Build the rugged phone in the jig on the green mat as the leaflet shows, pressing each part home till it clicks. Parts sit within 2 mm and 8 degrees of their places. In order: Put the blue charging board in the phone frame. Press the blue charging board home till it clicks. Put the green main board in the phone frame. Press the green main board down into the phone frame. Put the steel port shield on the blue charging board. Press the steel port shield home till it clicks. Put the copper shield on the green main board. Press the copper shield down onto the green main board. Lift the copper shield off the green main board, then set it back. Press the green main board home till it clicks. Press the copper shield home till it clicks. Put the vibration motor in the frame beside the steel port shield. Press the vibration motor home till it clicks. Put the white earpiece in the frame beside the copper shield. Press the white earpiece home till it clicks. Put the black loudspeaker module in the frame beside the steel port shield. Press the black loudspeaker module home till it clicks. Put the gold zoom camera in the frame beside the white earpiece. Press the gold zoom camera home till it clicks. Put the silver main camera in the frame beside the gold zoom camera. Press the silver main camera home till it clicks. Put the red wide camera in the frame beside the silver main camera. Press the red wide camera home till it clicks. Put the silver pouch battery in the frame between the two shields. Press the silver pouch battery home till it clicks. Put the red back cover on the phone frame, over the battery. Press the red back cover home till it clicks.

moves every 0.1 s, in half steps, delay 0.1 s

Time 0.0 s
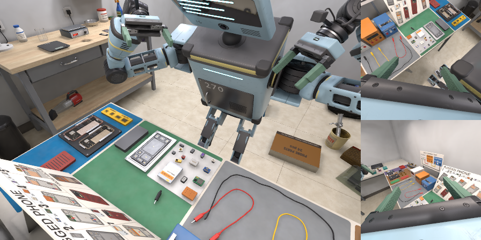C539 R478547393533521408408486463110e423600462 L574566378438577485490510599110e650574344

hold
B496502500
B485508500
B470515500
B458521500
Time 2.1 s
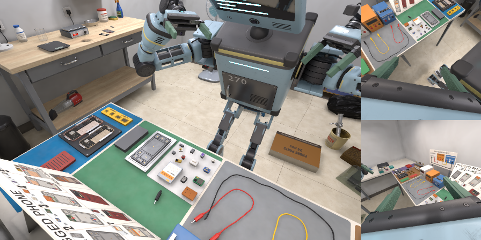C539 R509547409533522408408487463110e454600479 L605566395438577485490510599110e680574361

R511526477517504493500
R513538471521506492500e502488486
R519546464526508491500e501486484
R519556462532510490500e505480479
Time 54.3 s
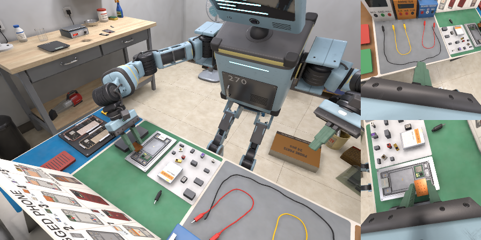C539 R461639376541587471442500418030e459595466 L592602343444577468450500587000e693588370

R528506480
R513504491
hold
hold
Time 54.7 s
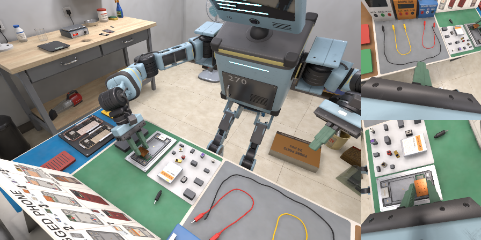C539 R465640374541587471442500418030e460595465 L592602343444577468450500587000e693588370

R500500500
R502500499
R508502494
R516504488
R518510487
R515514490
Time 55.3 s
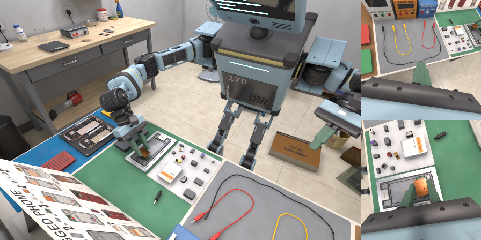C539 R467640372541587471442500418030e460596463 L592602343444577468450500587000e693588370

R507516495
R502514499
R500510500
R500504500500500500510
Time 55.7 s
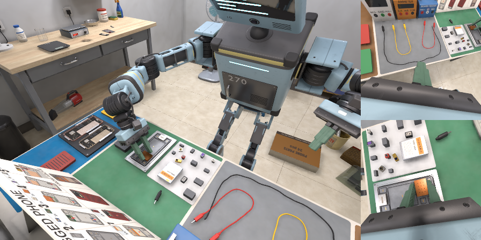C539 R468643371541587471442500418030e461597463 L592602343444577468450500587000e693588370

R500502500500500500505
hold
hold
R500498500
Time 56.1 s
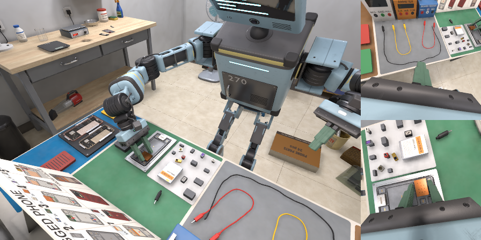C539 R468644371541587471442500418035e461597463 L592602343444577468450500587000e693588370

R500492500
R500486500
R503488498
R505494497
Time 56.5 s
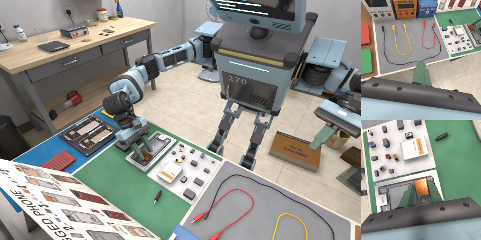C539 R469641371541587471442500418035e461596463 L592602343444577468450500587000e693588370

hold
hold
R500502500500500500476
hold
